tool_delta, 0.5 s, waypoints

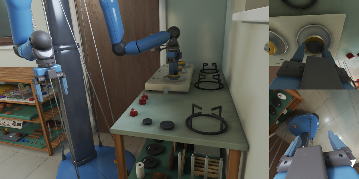R -361 255 748, 0 100 0, -73 0 -68, 94. L 218 284 1123, 0 100 0, -53 0 -85, 57. Base. Camera 384, -2 32 95, 100 7 0

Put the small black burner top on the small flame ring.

R500500500 L501504487499500501496 B500500500
